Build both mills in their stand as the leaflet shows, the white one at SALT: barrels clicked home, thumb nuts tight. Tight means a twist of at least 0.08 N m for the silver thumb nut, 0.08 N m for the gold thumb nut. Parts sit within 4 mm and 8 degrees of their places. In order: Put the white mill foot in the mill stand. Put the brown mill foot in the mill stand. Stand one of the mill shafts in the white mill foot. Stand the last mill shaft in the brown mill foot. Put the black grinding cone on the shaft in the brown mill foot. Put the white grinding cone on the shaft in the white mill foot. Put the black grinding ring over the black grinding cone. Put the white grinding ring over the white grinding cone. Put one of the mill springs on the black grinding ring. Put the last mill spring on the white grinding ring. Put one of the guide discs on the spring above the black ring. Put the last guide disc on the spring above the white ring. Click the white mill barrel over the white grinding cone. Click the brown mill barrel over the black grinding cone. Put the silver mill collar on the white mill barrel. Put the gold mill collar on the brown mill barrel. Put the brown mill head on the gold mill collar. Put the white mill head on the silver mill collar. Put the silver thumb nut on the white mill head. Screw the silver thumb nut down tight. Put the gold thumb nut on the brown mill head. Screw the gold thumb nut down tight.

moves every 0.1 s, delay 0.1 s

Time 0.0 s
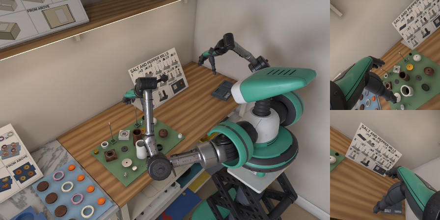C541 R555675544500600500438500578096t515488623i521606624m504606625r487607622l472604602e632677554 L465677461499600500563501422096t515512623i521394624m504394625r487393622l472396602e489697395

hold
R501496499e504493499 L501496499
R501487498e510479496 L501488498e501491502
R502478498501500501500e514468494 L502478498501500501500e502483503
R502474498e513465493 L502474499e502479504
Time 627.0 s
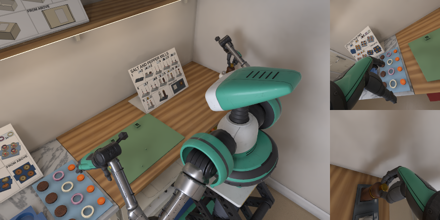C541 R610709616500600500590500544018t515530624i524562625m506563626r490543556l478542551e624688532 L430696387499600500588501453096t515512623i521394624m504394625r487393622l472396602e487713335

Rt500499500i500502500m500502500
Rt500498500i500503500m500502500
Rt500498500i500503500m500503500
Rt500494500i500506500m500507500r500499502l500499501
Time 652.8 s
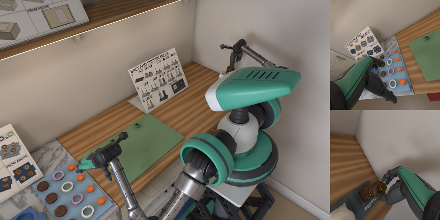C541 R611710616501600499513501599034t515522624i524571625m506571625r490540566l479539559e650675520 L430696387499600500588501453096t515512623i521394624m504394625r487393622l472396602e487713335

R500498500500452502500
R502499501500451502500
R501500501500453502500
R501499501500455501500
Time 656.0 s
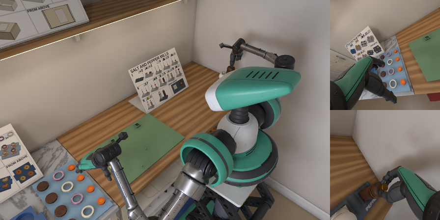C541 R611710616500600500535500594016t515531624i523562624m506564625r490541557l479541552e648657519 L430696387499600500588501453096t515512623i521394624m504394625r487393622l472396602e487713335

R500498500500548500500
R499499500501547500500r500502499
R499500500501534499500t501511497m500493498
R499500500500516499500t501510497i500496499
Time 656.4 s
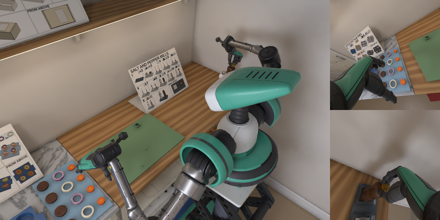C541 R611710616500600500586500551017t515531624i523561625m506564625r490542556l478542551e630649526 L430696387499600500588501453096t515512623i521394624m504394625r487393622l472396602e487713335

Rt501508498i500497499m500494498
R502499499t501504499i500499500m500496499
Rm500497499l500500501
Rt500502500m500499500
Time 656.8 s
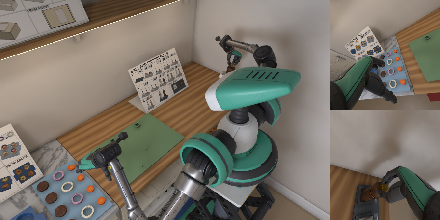C541 R611710616500600500590500544018t515530624i524562625m507564626r490543556l478542551e624649528 L430696387499600500588501453096t515512623i521394624m504394625r487393622l472396602e487713335

Rt500501500i500500499m500500499l500500499
Rt500500499i500501500m500501500l500500499
Rt500499500i500502500m500502500
Rt500498500i500503500m500503500
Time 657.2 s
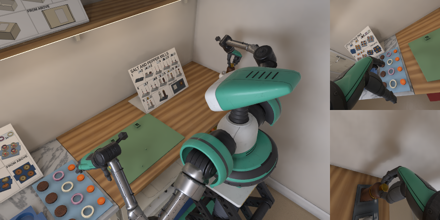C541 R611710616500600500590500544020t515528624i524563625m507565626r490543556l478542550e624649528 L430696387499600500588501453096t515512623i521394624m504394625r487393622l472396602e487713335

Rt500497500i500504500m500504500
Rt500494499i500507500m500505499r500498504l500500501
Rt500494500m500504500r500499504l501498505
Rt500497500r500498507l501497505
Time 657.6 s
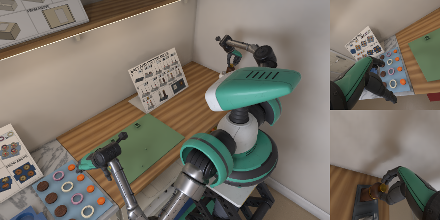C541 R611709616500600500590500544028t515525624i524567625m507569625r490542557l478542551e624649528 L430696387499600500588501453096t515512623i521394624m504394625r487393622l472396602e487713335

R500500500500499500500l501498506
R501500500500484500500t500501500r499500503l500500503
R502500500499463501500i500501500r500500502l500501503e544503484
R501500499499453501500r500500502l500500502
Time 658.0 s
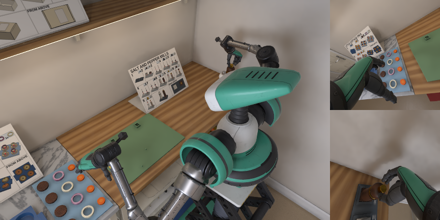C541 R611710616500600500581500558034t515522624i524571625m507572626r490541564l478539557e627649527 L430696387499600500588501453096t515512623i521394624m504394625r487393622l472396602e487713335

R501501499500455501500
R499502500500458500500r500500501e539532485
R497502500500457500500r500500501e528518485
R497501500500455500500e520507486
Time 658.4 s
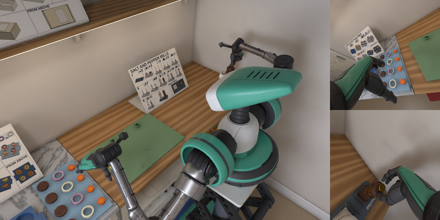C541 R611710616500600499529501596035t515522624i524571625m507572626r490540565l478539559e647658520 L430696387499600500588501453096t515512623i521394624m504394625r487393622l472396602e487713335

R500499500500455501500
R501500500500455501500
R502501500500458501500
R501500501501474501500
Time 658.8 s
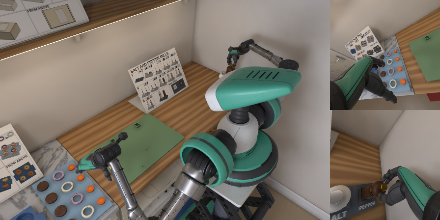C541 R610710616500600500465500594035t515522624i524572625m507572626r490540566l478539559e653662516 L430696387499600500588501453096t515512623i521394624m504394625r487393622l472396602e487713335

R500499500501490500500
hold
hold
hold
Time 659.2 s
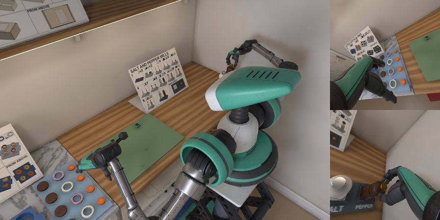C541 R610710616500600501451499587035t515522624i524572625m507572626r490540566l478539559e653666517 L430696387499600500588501453096t515512623i521394624m504394625r487393622l472396602e487713335

hold
Rt500503500i500498500m500496499
Rt500509500i500492500m500490499
R500500500t500511500i500489500m500489500
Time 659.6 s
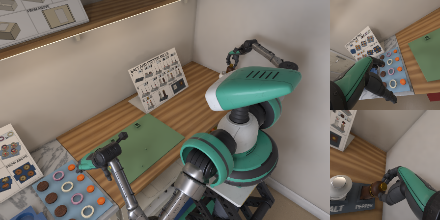C541 R611710616500600500451500587033t515522624i524571625m507571625r490540566l478539559e653665517 L430696387499600500588501453096t515512623i521394624m504394625r487393622l472396602e487713335

Rt500504499i499499500m499498500
Rt501515495i499494498m499494497r500500498l501500498
Rt503527489i498488495m499489494r500500497
R500499500500503500500t504532486i498483494m499485493l501501497
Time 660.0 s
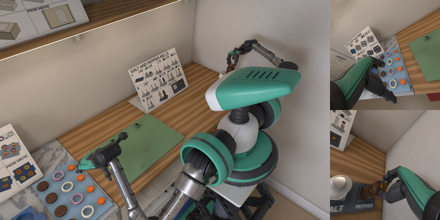C541 R611710616500600500451500587018t515531624i524566625m506563625r490540566l479539559e653666517 L430696387499600500588501453096t515512623i521394624m504394625r487393622l472396602e487713335

R500499500500516500500t504530487i497483494r500500497
R500499500500526500500t504530487i497482494m500486494r500500497l500500498
R500499499500519500500r500500497l500500498
Rr500500497l500500498
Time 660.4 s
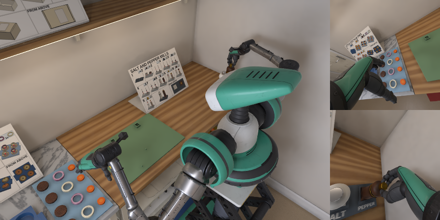C541 R611710616500600500473500596014t514533623i524564625m506561624r490540561l479540555e654662516 L430696387499600500588501453096t515512623i521394624m504394625r487393622l472396602e487713335

R500499500500501500500t505525490i497485495m499488495l500501498
Rt504518494i498489497m499492497r500501497l500501498
Rt504516495i498490497m500493497l500501498
Rl500501498
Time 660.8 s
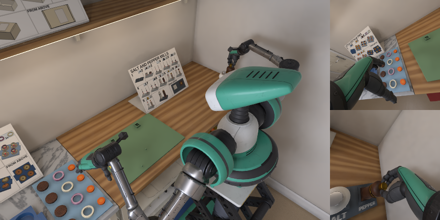C541 R611710616500600500475500597015t514533623i524565625m505561624r490541558l479541553e653661516 L430696387499600500588501453096t515512623i521394624m504394625r487393622l472396602e487713335

Rt503515495m500494497r499501499
Rm500494498r499501499
Ri499490497
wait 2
R500500500500513500500
R500499500500524500500
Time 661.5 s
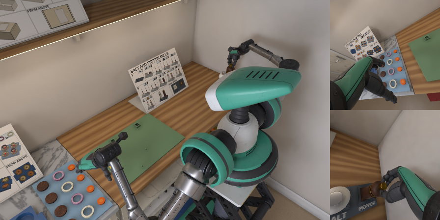C541 R611710616500600500475500597015t514532623i524564625m506561625r490542556l478542551e653661516 L430696387499600500588501453096t515512623i521394624m504394625r487393622l472396602e487713335

R500499499500518500500
R500499500500507500500t505515495m499493497r500501499
R500499500
Rt506518494i498489496m500492496
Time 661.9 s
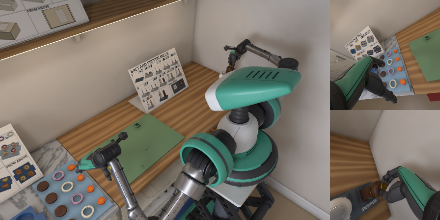C541 R610710616500600500497500600015t513533623i524564625m506561625r490542556l478542551e652660516 L430696387499600500588501453096t515512623i521394624m504394625r487393622l472396602e487713335

R500499499500502500500t506521492i497487496m500491496
R500499499500512500500t506523491m500490495
R500499499500520499500t507524491i497485495m499489495
R500499500500516499500
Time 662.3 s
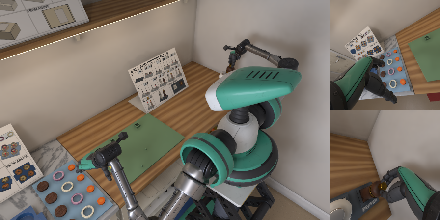C541 R611710616499600500504500600014t513533623i524564625m506561624r490543556l478542551e652660517 L430696387499600500588501453096t515512623i521394624m504394625r487393622l472396602e487713335

R501499500500507500500
hold
Rt507522492i497487496m500492497
R500499500500502500500t507521493
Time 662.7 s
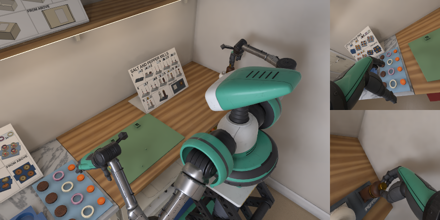C541 R611710616500600500519500598013t513533623i524563625m505559624r490543556l478542551e651661518 L430696387499600500588501453096t515512623i521394624m504394625r487393622l472396602e487713335

R500499499500510500500t507520493i497488496m500493497
R500499499500517500500t507519494
R499499500500513499500t507517494i498489496m500496498
R500499500t507516495m500497499
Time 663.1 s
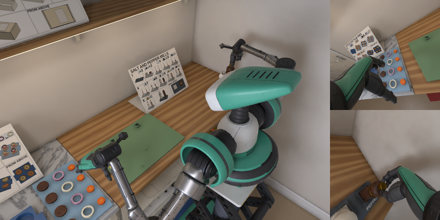C541 R611710616499600500531500595012t513533624i524564625m506558624r490543556l478542551e649661519 L430696387499600500588501453096t515512623i521394624m504394625r487393622l472396602e487713335

R500499500500501500500m500498499
Rt508515495i498488496
Rt506512496i498491497m500498499
Rt502504499i499497499m500499500
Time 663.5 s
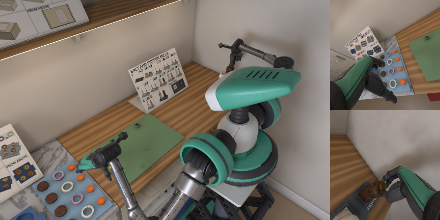C541 R611710616500600500535500594012t513533624i524564625m506558624r490543556l478542551e648660520 L430696387499600500588501453096t515512623i521394624m504394625r487393622l472396602e487713335

Rt500499500i500501500m500501500
Rt500499500i500501500
R500500499t500499500i500502500m500502500
Rt500498500i500502500m500503500
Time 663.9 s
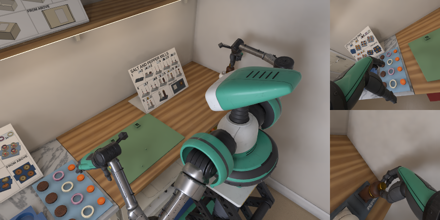C541 R611710616500600500535500594016t513531624i524566625m506559624r490543556l478542551e648660520 L430696387499600500588501453096t515512623i521394624m504394625r487393622l472396602e487713335

Rt501495500i500504500m500507500r500499501l500499501
Rt502494500m500507501r500497503l501498503
Ri499500500m501506501r500498506l501498505
Rr500499504
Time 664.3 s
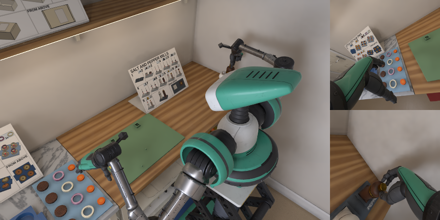C541 R611710616500600500535500594027t514526624i524570625m506566624r490540558l478540553e648660520 L430696387499600500588501453096t515512623i521394624m504394625r487393622l472396602e487713335

Rr500500503
R499499500r500500502l500500502
R498498501r500500502
R499501501t501500501r500500502l500500502
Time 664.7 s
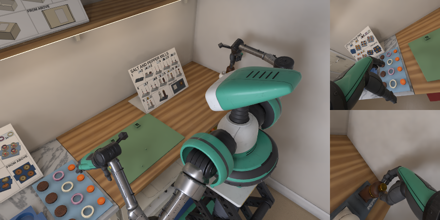C541 R610710616500600500535500594028t514525624i523568625m506568625r490540563l479539557e648660520 L430696387499600500588501453096t515512623i521394624m504394625r487393622l472396602e487713335

R500504500r500500502l500500502
R500506500r500500502
R500505500r500500502
R500504500
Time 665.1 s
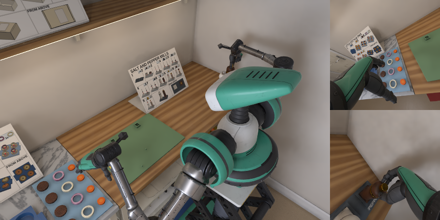C541 R610712616500600500535500594029t515525625i523568625m507568625r490540565l478539559e648660520 L430696387499600500588501453096t515512623i521394624m504394625r487393622l472396602e487713335

R500502499m500500501l501500501
R500499500
R500496500
R500493500
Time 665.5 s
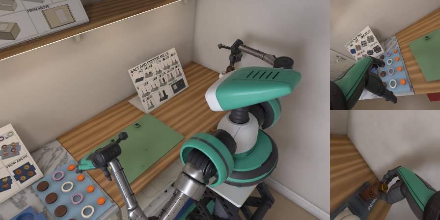C541 R610711616500600500535500594029t515525625i523568625m507569626r490540566l479539560e648660520 L430696387499600500588501453096t515512623i521394624m504394625r487393622l472396602e487713335

R500491500
R500493500
hold
hold
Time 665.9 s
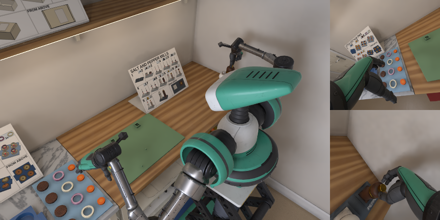C541 R610709616500600500535500594028t515525625i523568625m507568626r490540566l479539560e648659520 L430696387499600500588501453096t515512623i521394624m504394625r487393622l472396602e487713335

hold
hold
Rt500495500i500505500m500505500
Rt500490500i500511500m500511500
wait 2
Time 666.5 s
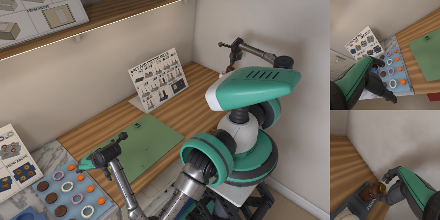C541 R610709616500600500535500594042t515518625i523576625m507576626r490540566l479539560e648659520 L430696387499600500588501453096t515512623i521394624m504394625r487393622l472396602e487713335

hold
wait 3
R500495499
R500487500
R500480500
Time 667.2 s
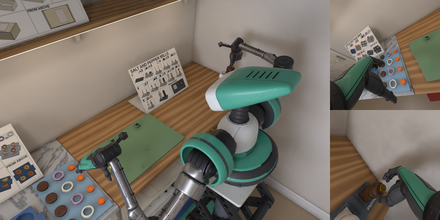C541 R610708616500600500535500594049t515515625i523579625m507579626r490540566l479539560e648659520 L430696387499600500588501453096t515512623i521394624m504394625r487393622l472396602e487713335

R500476500
R501469499
R502460498
R506456494
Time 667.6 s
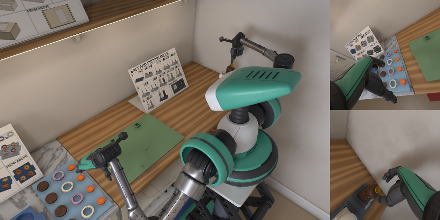C541 R610698616500600500535500594049t515515625i523579625m507579626r490540566l479539560e647655519 L430696387499600500588501453096t515512623i521394624m504394625r487393622l472396602e487713335

R513459487
R516468484
R515479486e511501491
R511489491
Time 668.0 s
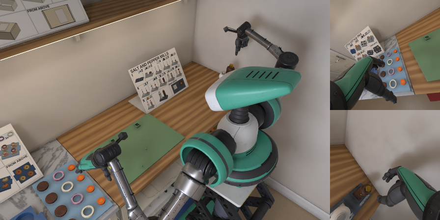C541 R615681611500600501535499594049t515515625i523579625m507579626r490540566l479539560e649652516 L430696387499600500588501453096t515512623i521394624m504394625r487393622l472396602e487713335

hold
hold
hold
hold
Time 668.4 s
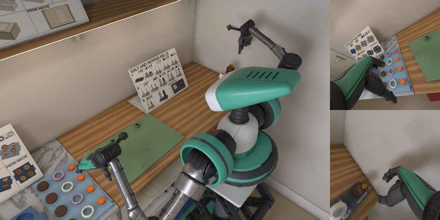C541 R617679609500600500535500594049t515515625i523579625m507579626r490540566l479539560e651653515 L430696387499600500588501453096t515512623i521394624m504394625r487393622l472396602e487713335

hold
hold
hold
hold
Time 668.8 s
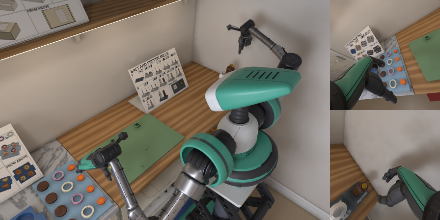C541 R617679609500600500535500594049t515515625i523579625m507579626r490540566l479539560e651653515 L430696387499600500588501453096t515512623i521394624m504394625r487393622l472396602e487713335

hold
hold
hold
hold
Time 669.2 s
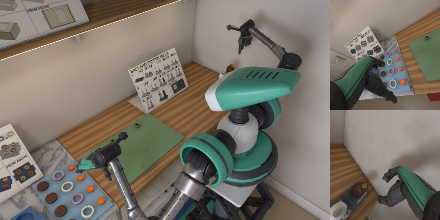C541 R617679609500600500535500594049t515515625i523579625m507579626r490540566l479539560e651653515 L430696387499600500588501453096t515512623i521394624m504394625r487393622l472396602e487713335

done
